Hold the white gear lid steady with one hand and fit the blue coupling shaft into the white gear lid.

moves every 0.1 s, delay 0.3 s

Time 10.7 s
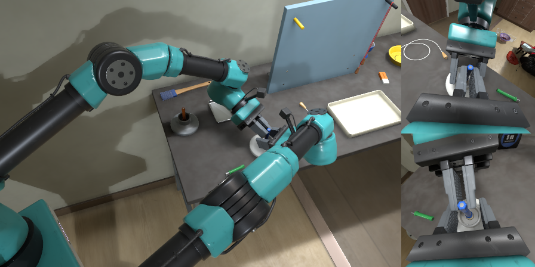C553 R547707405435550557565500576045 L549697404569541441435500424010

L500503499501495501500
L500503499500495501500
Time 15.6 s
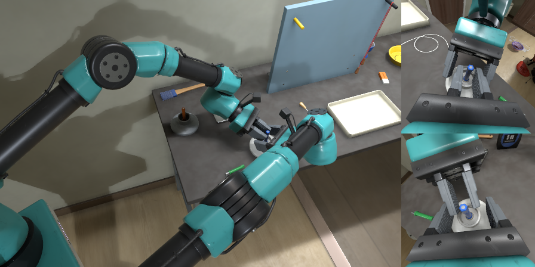C553 R547707405435550557565500576068 L549700404580540455450501413022

R515475487 L483478510
R518465485 L479466512
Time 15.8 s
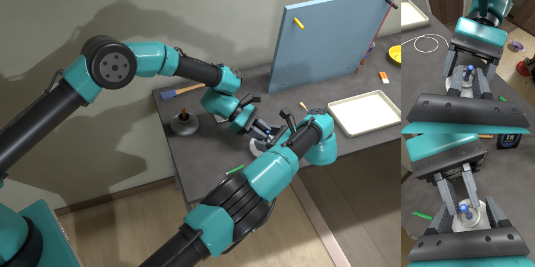C553 R547706405435550557565500576068 L548699404580540455450501413022

R520457483 L477457512
R519456483 L478456512
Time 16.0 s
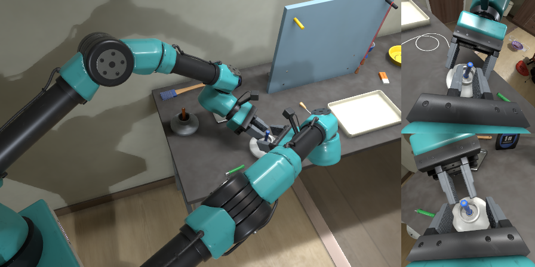C553 R550702402435550557565500576068 L545697406579541455450500413022

R515463487 L483463510
R510475492 L489475506
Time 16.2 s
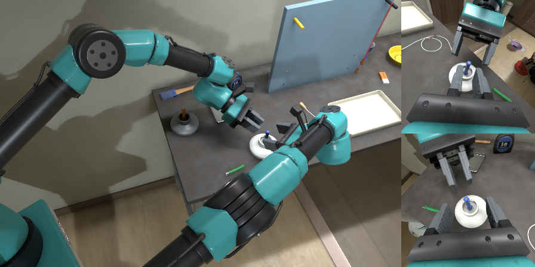C553 R554694399435550557566500576068 L540688409580540455450500413022

R504488496 L495488502500501500500
R501497499
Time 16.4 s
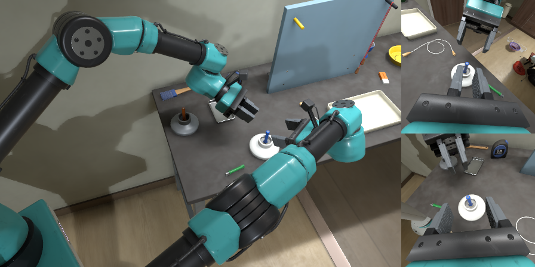C553 R559683395435550557566499575068 L535677412579541455450500413022

L500500500
hold
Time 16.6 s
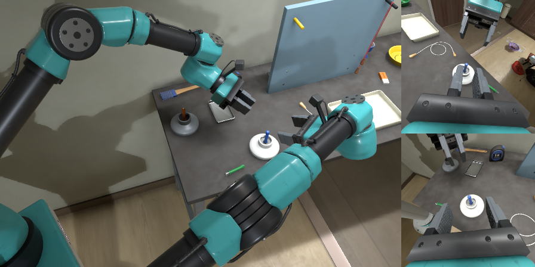C553 R560680394435550557566499576068 L533674412579541455450500413022

hold
hold
